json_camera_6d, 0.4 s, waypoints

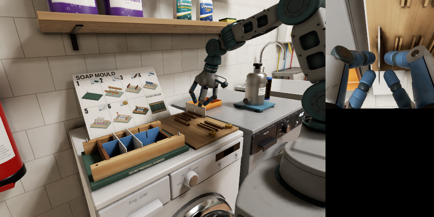R 187 -35 844, -15 84 52, -97 -24 10, 27, tips 0 -23 157, 23 0 157, 0 23 157, -23 0 157. Base. Camera 327, -7 -95 -30
{"arm": {"position": [0.187, -0.035, 0.844], "rotation": [-0.210, 0.487, -0.848, -0.966, -0.236, 0.104], "gripper": 0.027, "thumb": [0.000, -0.023, 0.157], "index": [0.023, 0.000, 0.157], "middle": [0.000, 0.023, 0.157], "ring": [-0.023, 0.000, 0.157]}, "base": [0.000, 0.000, 0.000]}

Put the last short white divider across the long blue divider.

{"arm": {"position": [0.188, -0.009, 0.853], "rotation": [-0.211, 0.487, -0.848, -0.966, -0.236, 0.105], "gripper": 0.027, "thumb": [0.000, -0.023, 0.157], "index": [0.023, 0.000, 0.157], "middle": [0.000, 0.023, 0.157], "ring": [-0.023, 0.000, 0.157]}, "base": [0.000, 0.000, 0.000]}
